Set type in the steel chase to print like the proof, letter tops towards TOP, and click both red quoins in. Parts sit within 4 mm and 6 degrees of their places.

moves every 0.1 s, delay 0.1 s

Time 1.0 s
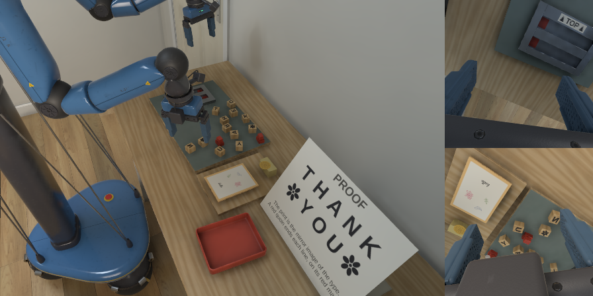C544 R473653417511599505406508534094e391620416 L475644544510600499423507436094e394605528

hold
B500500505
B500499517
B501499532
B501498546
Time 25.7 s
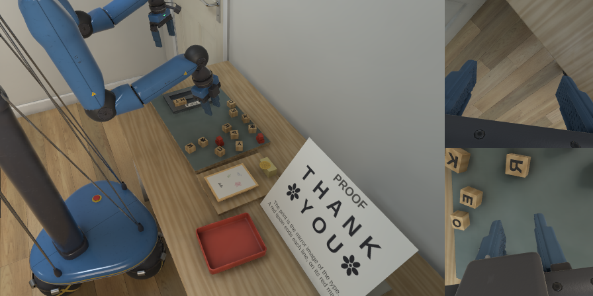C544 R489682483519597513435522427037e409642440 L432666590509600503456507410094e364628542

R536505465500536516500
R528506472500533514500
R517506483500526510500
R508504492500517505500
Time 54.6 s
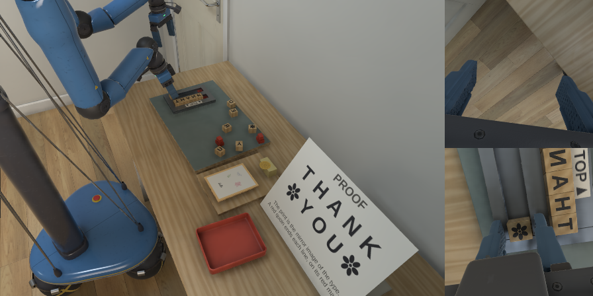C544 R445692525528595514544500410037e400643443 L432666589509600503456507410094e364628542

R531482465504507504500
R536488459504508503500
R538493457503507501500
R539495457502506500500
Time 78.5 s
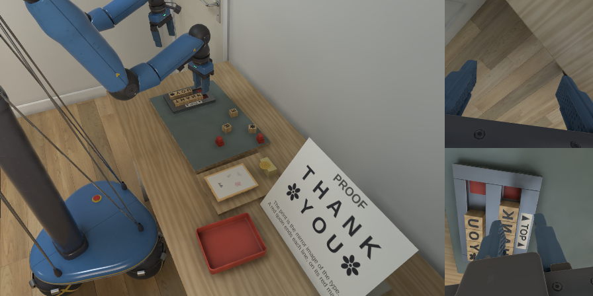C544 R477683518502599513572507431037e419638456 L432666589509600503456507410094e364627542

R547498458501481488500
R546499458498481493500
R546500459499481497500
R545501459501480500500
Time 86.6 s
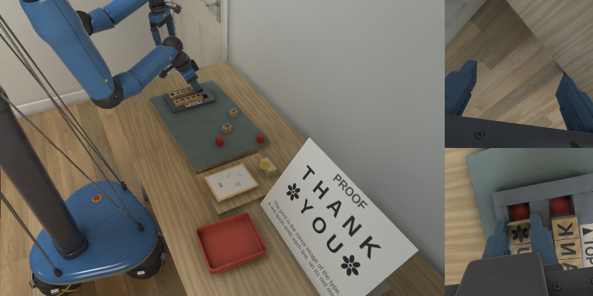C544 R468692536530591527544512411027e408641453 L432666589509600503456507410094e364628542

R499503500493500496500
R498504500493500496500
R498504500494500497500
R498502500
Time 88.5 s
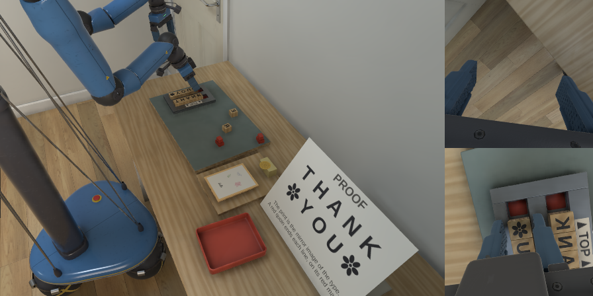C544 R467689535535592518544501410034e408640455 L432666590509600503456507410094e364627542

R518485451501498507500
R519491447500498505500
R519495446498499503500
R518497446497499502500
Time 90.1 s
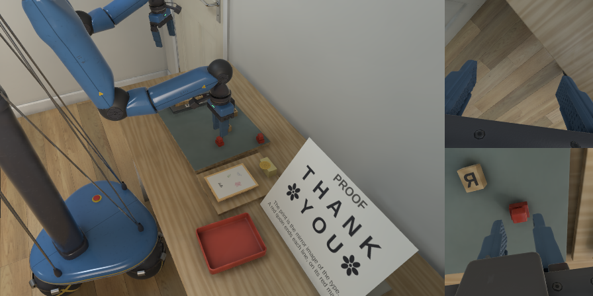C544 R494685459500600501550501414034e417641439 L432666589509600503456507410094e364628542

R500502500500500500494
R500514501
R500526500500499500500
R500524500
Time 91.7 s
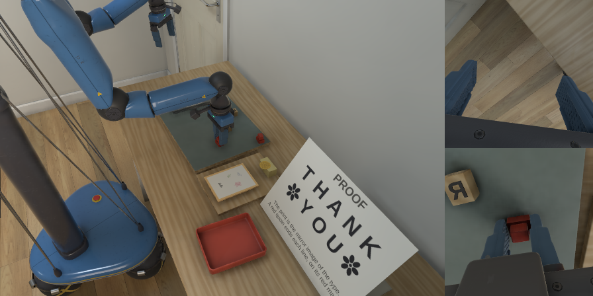C544 R494696459500600500551500414028e416641439 L432666589509600503456507410094e364628542

hold
R500491500
R500477500
R497470511501500497500
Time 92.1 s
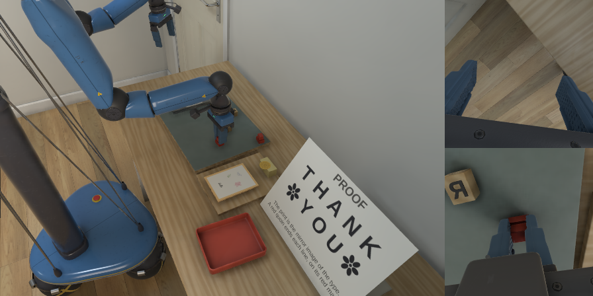C544 R494694459500600500551500414019e416641439 L432666589509600503456507410094e364628542

R492472532504501492500
R488479548507502489500
R486488555508502489500
R486495557508502492500
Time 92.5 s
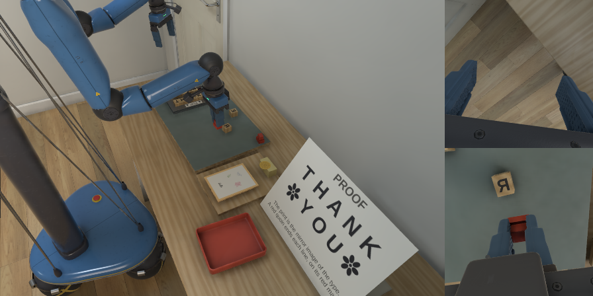C544 R491683471511599506550499413019e412642440 L432666589509600503456507410094e364627542

R487498558507501497500
R487501558505501502500
R487503558503501505500
R486505558501501509500
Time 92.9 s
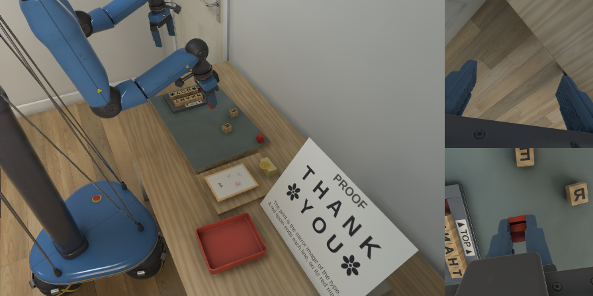C544 R485681497517597514548504412019e411642444 L432666589509600503456507410094e364627542

R486507557499501513500
R489508548497501514500
R492510535497501511500
R495509520498501507500
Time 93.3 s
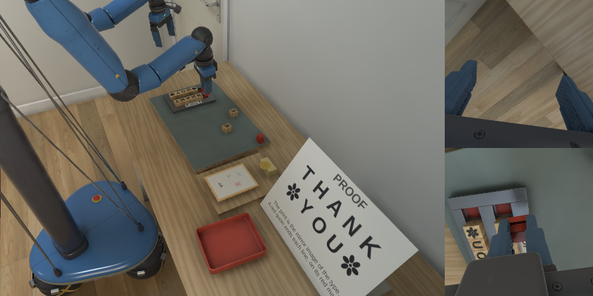C544 R479684521501599512545511411019e422636459 L432666590509600503456507410094e364628542

R498504508
hold
hold
R500500499
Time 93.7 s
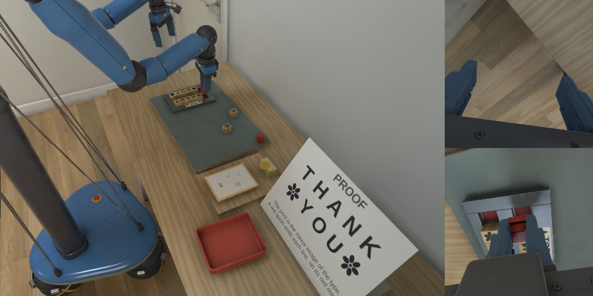C544 R478687527495599511543512411019e425633463 L432666590509600503456507410094e364628542

hold
hold
hold
R500500499
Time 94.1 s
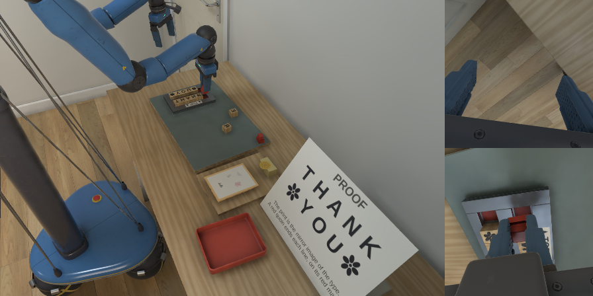C544 R478687527495599511543512411019e425633463 L432666590509600503456507410094e364628542

hold
R500500500
hold
R500500500
R500501500500499501500
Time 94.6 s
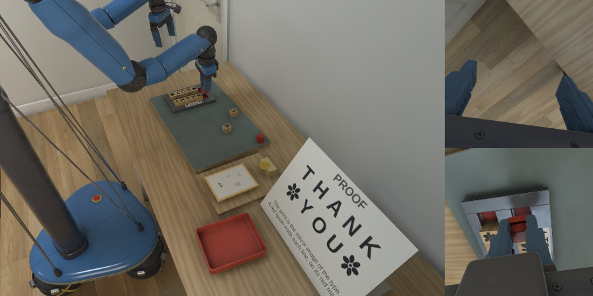C544 R478687527495599511543512411019e425633463 L432666589509600503456507410094e364627542

R499503500
R499506500
R499510499
R500510499
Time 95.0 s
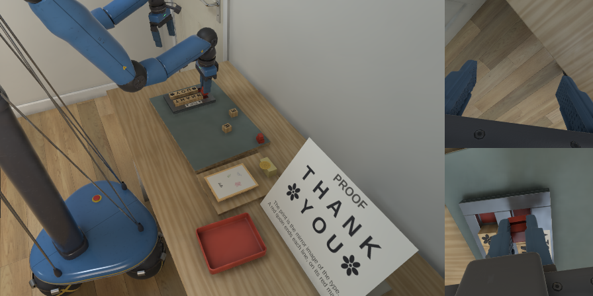C544 R478689527494599510544512411019e425633464 L432666589509600503456507410094e364628542

R500508500
R501504499
R501502498499500500500
R500501499496500498500
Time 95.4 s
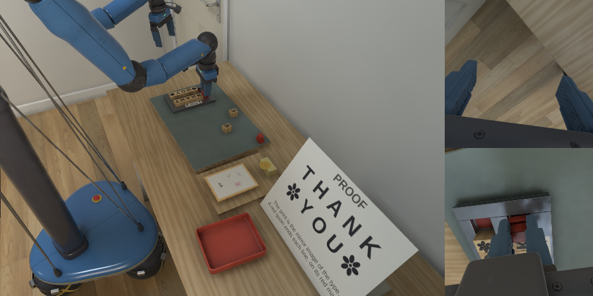C544 R478693526494599510544512411019e426633463 L432666590509600503456507410094e364627542

R499502501493500496500
R500504502493500497500
R500505501495500498500
R500502500497500498500
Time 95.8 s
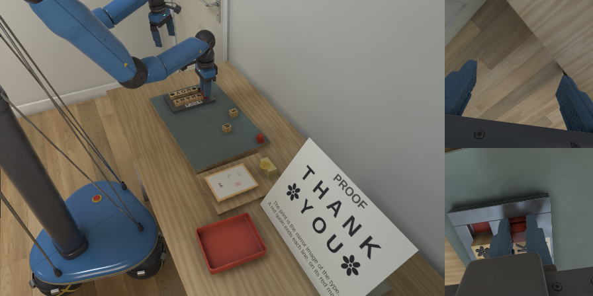C544 R478694527498600501544502410019e426632466 L432666590509600503456507410094e364628542

R500500500499500499500
hold
hold
R500501500
R500504500
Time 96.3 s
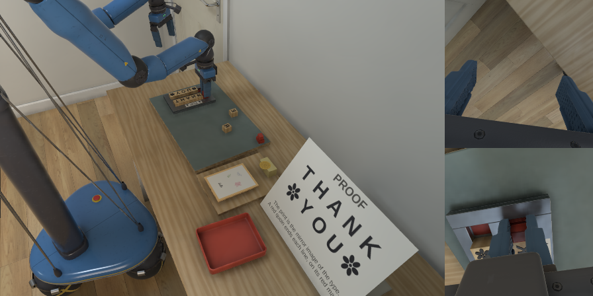C544 R478694527499600500544500410019e426631467 L432666589509600503456507410094e364628542

R500506500
R500509500
R500511500
R500513499
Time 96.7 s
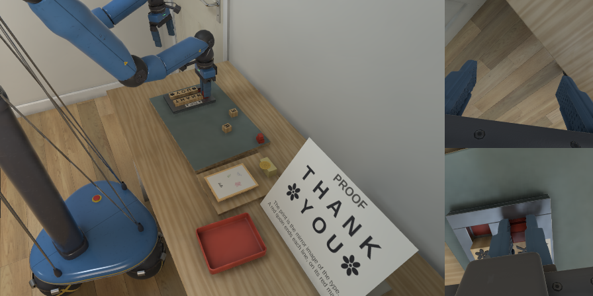C544 R478694527499600500544500410019e426631468 L432666589510599503456507410094e364627542

R500515499
R499516499
R499518499
R499519499
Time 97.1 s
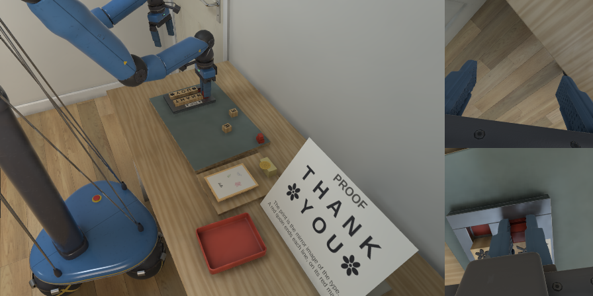C544 R478694527500600500544500410019e426631468 L432666589510599503456507410094e364627542

R500520499
R500521499
R503503502500500500500
hold
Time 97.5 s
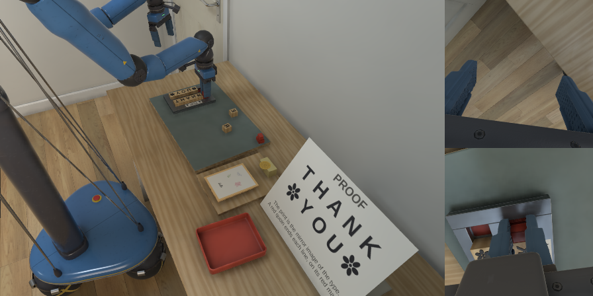C544 R478695527500600500544500410019e426631468 L431666589510599503456507410094e364627542

hold
L500500500
R503503502500500500500
hold
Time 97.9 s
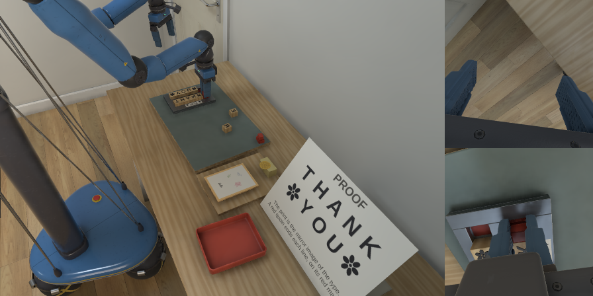C544 R478695527500600500544500410019e426631467 L432666589509600503456507410094e364628542

R503502502
R503499502
R503497502
R503496502
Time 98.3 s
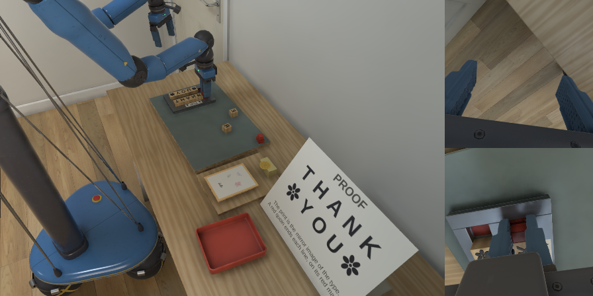C544 R478695527500600500544500410019e426631467 L432666589509600503456507410094e364628542

hold
hold
R500500500
hold
hold
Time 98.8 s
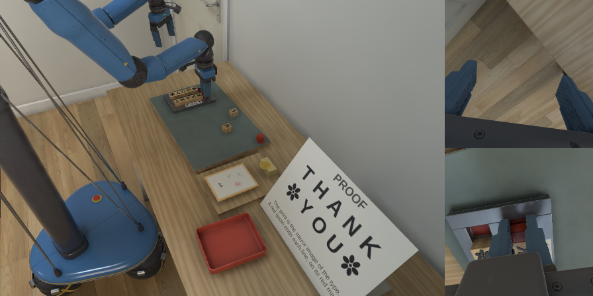C544 R478695527500600500544500410019e425632467 L432666589509600503456507410094e364628542

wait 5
R500500500500500500510
hold
hold
hold
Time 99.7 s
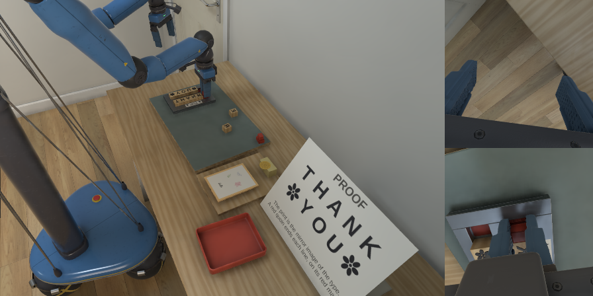C544 R478695527500600500544500410024e425632467 L432666589509600503456507410094e364628542

R500499500
R501492500
R503483500
R513478487503501497500
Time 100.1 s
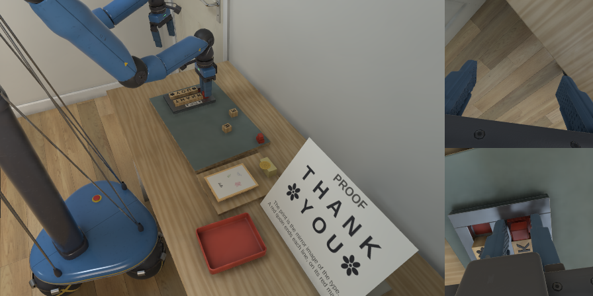C544 R478692527500600500544500410029e425632467 L432666589509600503456507410094e364628542

R525478470508503492500
R533485459509503490500
R536491454508502489500
R537494453505502491500
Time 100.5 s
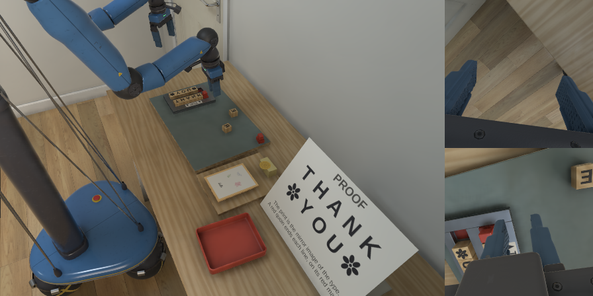C544 R490684514512599510541505409029e423636458 L432666589509600503456507410094e364628542

R537496454502503493500
R538498455499503495500
R538500455497503498500
R537500455496503502500
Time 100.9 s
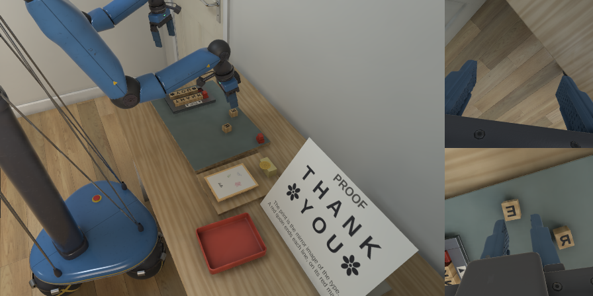C544 R507683493521597512538503408029e424638449 L432666589509600503456507410094e364628542

R537500454495503505500
R537502454494502509500
R535504456494502512500
R528505465495503511500
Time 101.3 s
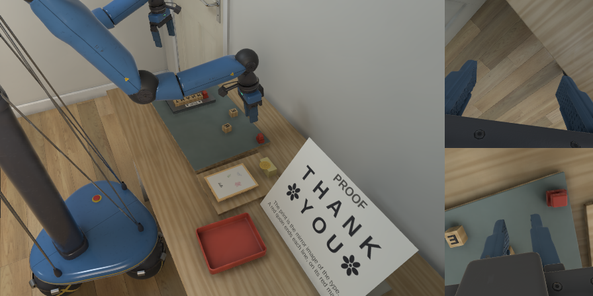C544 R523684472511599504535500406029e438632447 L432666589509600503456507410094e364628542

R520507475497502509500
R511505487498501505500
hold
R499499500
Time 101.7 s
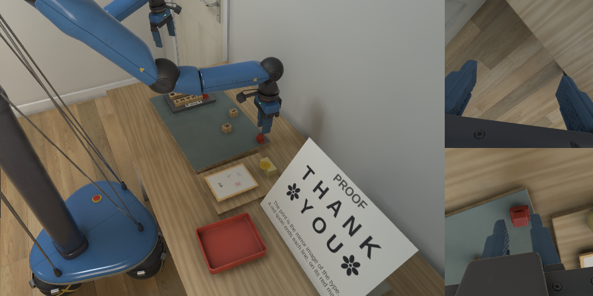C544 R531686463499600500532500405029e453622446 L432666589509600503456507410094e364628542

hold
hold
hold
R499508500
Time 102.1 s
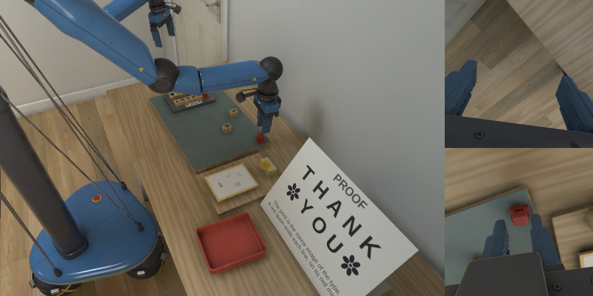C544 R531686463500600500532500405029e453622446 L432666589509600503456507410094e364628542

R497516499500501500500
R497518499
R499516499
R500513500
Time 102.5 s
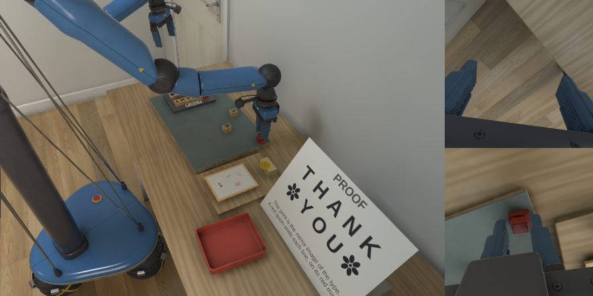C544 R530692463500600500531500405029e453622446 L432666589509600503456507410094e364628542

R500510500
hold
hold
R500499500
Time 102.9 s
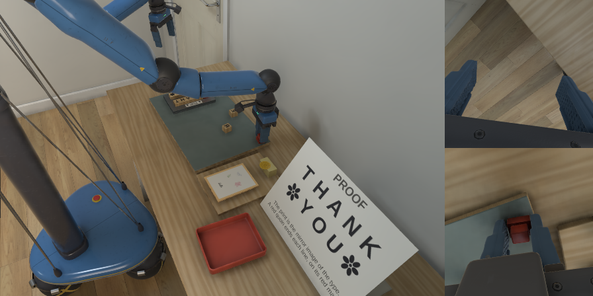C544 R530696463500600500531500405029e454621446 L432666589509600503456507410094e364628542

hold
R500500500
hold
R500500500500500500471
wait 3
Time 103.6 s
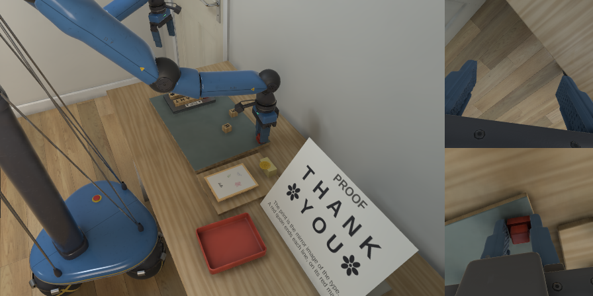C544 R530696463500600500531500405027e454621446 L432666589509600503456507410094e364628542

R500491500
R499477500
R494470509502499497500
R481474524503498492500
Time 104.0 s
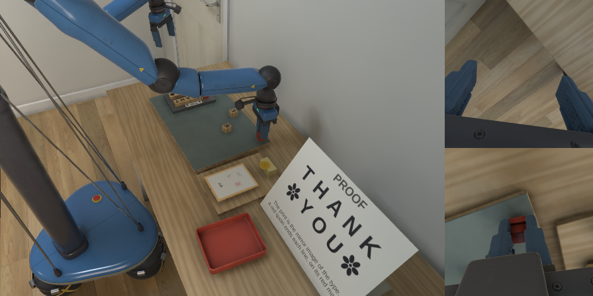C544 R530691463500600500531500405018e453622446 L432666589509600503456507410094e364628542

R470481536504498490500
R465488543505497490500
R464494546506497491500
R464497546506498493500
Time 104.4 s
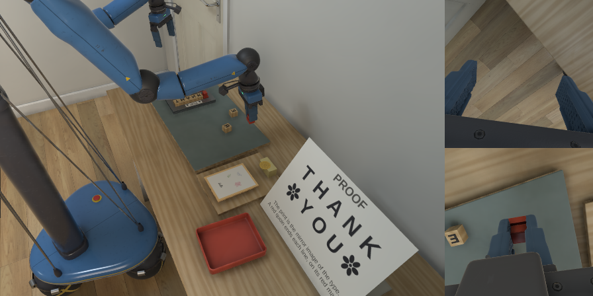C544 R519682477514599506535501406019e436633447 L432666589509600503456507410094e364628542

R465499546506498495500
R465500546505498498500
R464500546504497501500
R464501547502497504500
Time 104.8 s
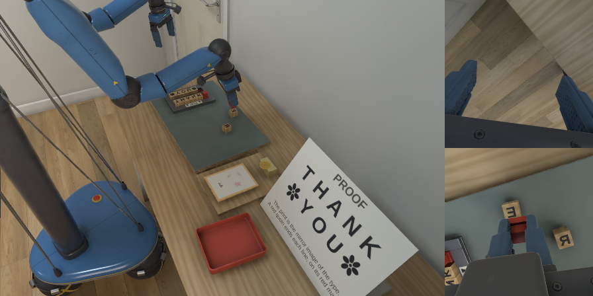C544 R503681498521597514538505408019e423638449 L432666589509600503456507410094e364628542

R464502547501497506500
R464503547500497508500
R464504546499497510500
R465505546497497512500
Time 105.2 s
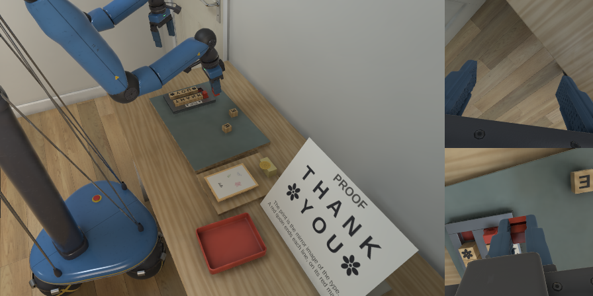C544 R487682519513598517541510409019e421637456 L432666589509600503456507410094e364628542

R469507541496497511500
R476509530497497508500
R485508518499498505500
R494504507
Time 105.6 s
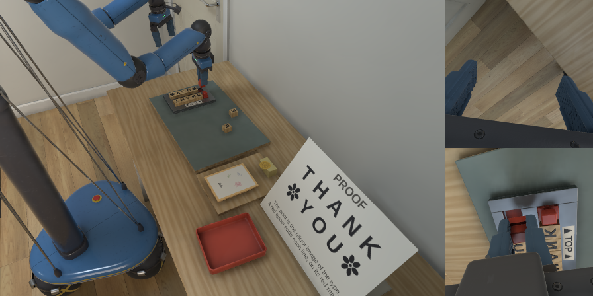C544 R474686537497599511543512411019e425631468 L432666590509600503456507410094e364628542

R500500500500500501500
hold
hold
R499501500
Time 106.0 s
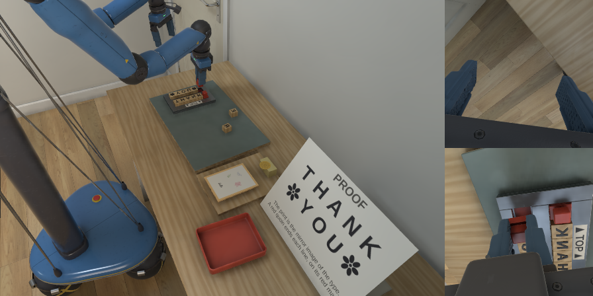C544 R472687538494599511544513411019e425630470 L432666589509600503456507410094e364628542

R499503500
R499507500
R500510500
R500510500
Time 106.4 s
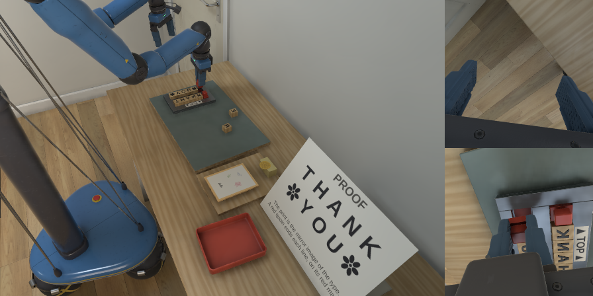C544 R472689539494599511544512411019e425630470 L432666590509600503456507410094e364628542

R500508499
R501505499
R501502498499500500500
R500501499496500498500
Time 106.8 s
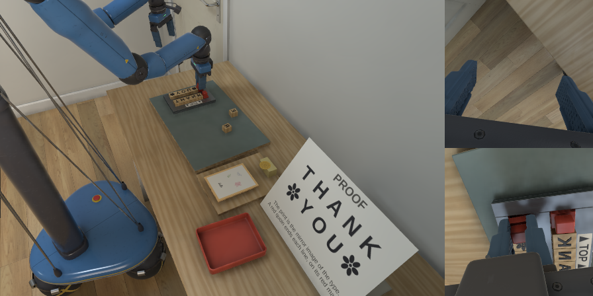C544 R472692538494599511544513411019e425630470 L432666589509600503456507410094e364628542

R500502501493500496500
R499503502493500497500
R499504502494500498500
R500502501497500498500
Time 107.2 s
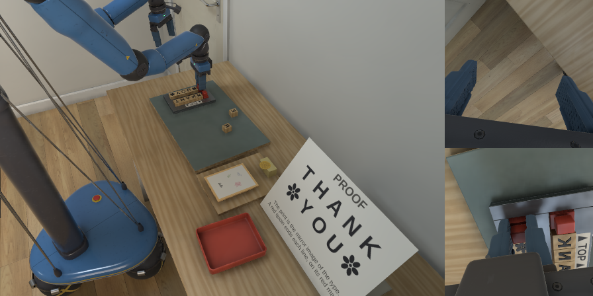C544 R472694538498600502544502410019e426628474 L432666589509600503456507410094e364628542

R500500500
hold
hold
hold
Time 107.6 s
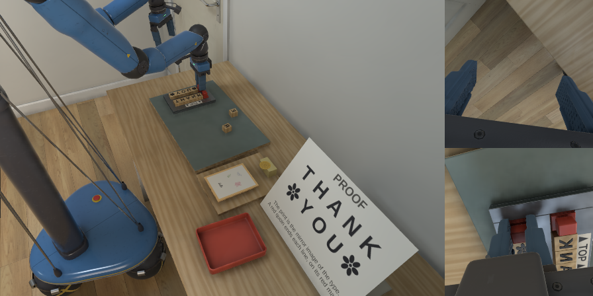C544 R472694539500600500544500410019e426628474 L432666589509600503456507410094e364628542

hold
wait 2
R499500500
R499503500
R500505500
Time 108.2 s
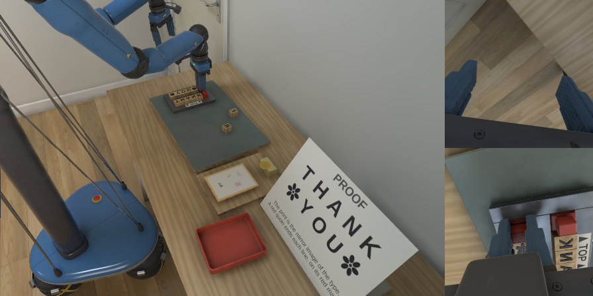C544 R472694539500600500544500410019e426628474 L432666589509600503456507410094e364628542

R500507500
R500509500
R500511500
R500513500
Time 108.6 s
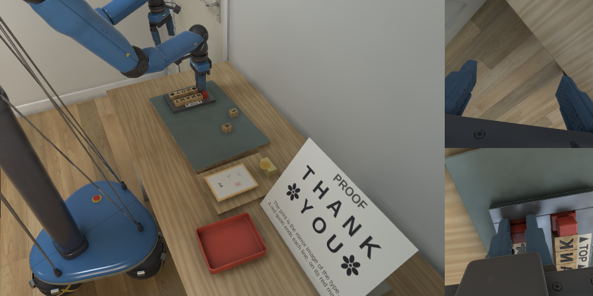C544 R472694539500600500544500410019e426627475 L432666589510599503456507410094e364627542

R500514500
R500516500
R500518500
R500519500
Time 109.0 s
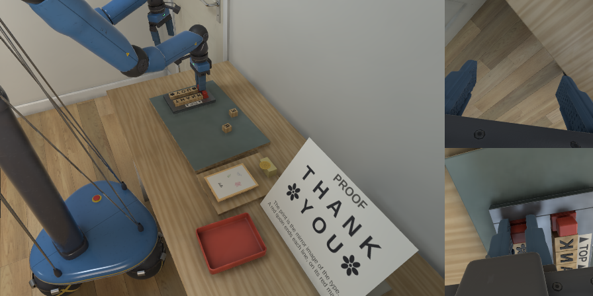C544 R472694539500600500544500410019e426627475 L432666589510599503456507410094e364628542

R500520500
R503503502
L503503503
hold
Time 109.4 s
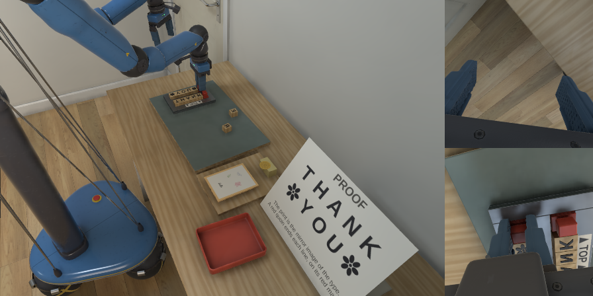C544 R472695539500600500544500410019e426627475 L432666589510599503456507410094e364628542

hold
hold
hold
R502500503
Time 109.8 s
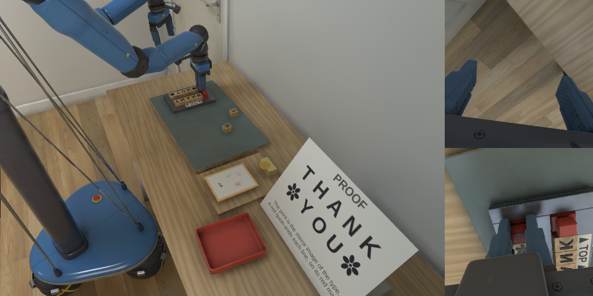C544 R472695539500600500544500410019e426627475 L432666589510599503456507410094e364628542

R502497503
hold
hold
hold
